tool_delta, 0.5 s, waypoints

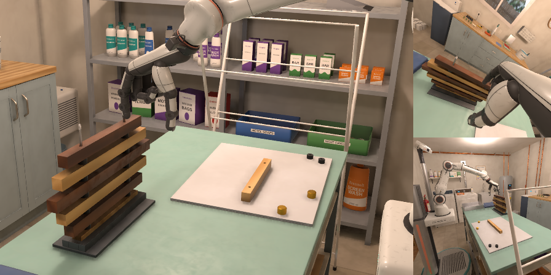R -131 371 1145, -5 100 1, -87 -4 49, 72, tips 21 2 177, 22 129 178, 9 62 105, -14 58 94, -30 55 85. Base. Camera 664, 1 34 94, 100 -2 0

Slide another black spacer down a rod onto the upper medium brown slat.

R390462540494504537467t500521494i501475481m501499501r500500500l500500499 B500500500
